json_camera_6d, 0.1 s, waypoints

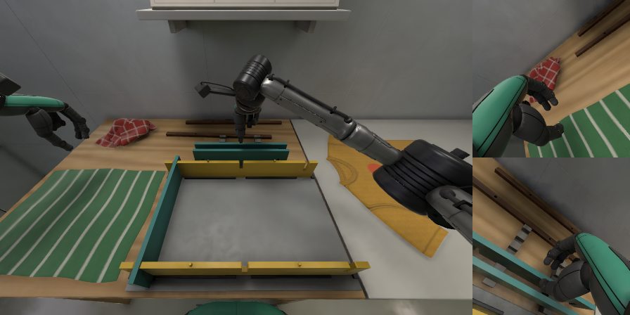R 14 -71 504, -1 76 65, 0 -65 76, 22, tips 15 28 125, 24 65 125, 6 65 125, -10 40 66, -22 39 60. L -404 -44 393, 0 71 71, -1 71 -71, 30, tips 15 -24 125, 24 -69 125, 6 -69 126, -10 -40 66, -21 -39 59. Base. Head 0 31. Camera 1198, 0 -70 -71
{"right": {"position": [0.014, -0.071, 0.504], "rotation": [-1.000, -0.007, -0.005, 0.001, -0.654, 0.757], "gripper": 0.022, "thumb": [0.015, 0.028, 0.125], "index": [0.024, 0.065, 0.125], "middle": [0.006, 0.065, 0.125], "ring": [-0.010, 0.040, 0.066], "little": [-0.022, 0.039, 0.060]}, "left": {"position": [-0.404, -0.044, 0.393], "rotation": [1.000, 0.005, -0.010, -0.011, 0.708, -0.706], "gripper": 0.030, "thumb": [0.015, -0.024, 0.125], "index": [0.024, -0.069, 0.125], "middle": [0.006, -0.069, 0.126], "ring": [-0.010, -0.040, 0.066], "little": [-0.021, -0.039, 0.059]}, "base": [0.000, 0.000, 0.000], "head": [0.001, 0.549]}

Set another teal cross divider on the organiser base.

{"right": {"position": [0.014, -0.057, 0.518], "rotation": [-1.000, -0.004, -0.007, -0.002, -0.655, 0.756], "gripper": 0.023, "thumb": [0.015, 0.028, 0.124], "index": [0.024, 0.065, 0.125], "middle": [0.006, 0.065, 0.125], "ring": [-0.010, 0.040, 0.066], "little": [-0.021, 0.039, 0.059]}, "left": {"position": [-0.405, -0.044, 0.393], "rotation": [1.000, 0.002, -0.011, -0.010, 0.711, -0.703], "gripper": 0.030, "thumb": [0.015, -0.024, 0.124], "index": [0.024, -0.069, 0.125], "middle": [0.006, -0.069, 0.126], "ring": [-0.010, -0.040, 0.066], "little": [-0.021, -0.039, 0.059]}, "base": [0.000, 0.000, 0.000], "head": [0.000, 0.547]}
